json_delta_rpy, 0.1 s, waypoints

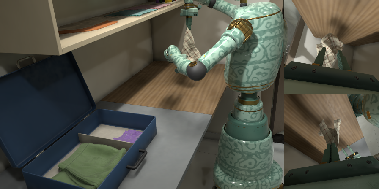R 408 -124 408, 0 16 -99, -90 44 7, 2. L 407 77 227, -1 -85 -53, 100 -1 0, 36. Base. Camera -53 1706 748, 39 -83 -39, -92 -38 -9

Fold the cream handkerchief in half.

{"right": {"position": {"x": 1.4, "y": -2.2, "z": -1.2}, "rotation": {"roll": 0.5, "pitch": 1.0, "yaw": -5.2}, "grip": 0.05}, "left": {"position": {"x": 0.6, "y": 0.3, "z": 0.4}, "rotation": {"roll": 0.2, "pitch": 0.1, "yaw": -0.2}}, "base": {"forward": 0.0, "left": -0.4, "turn_left": 0.0}}
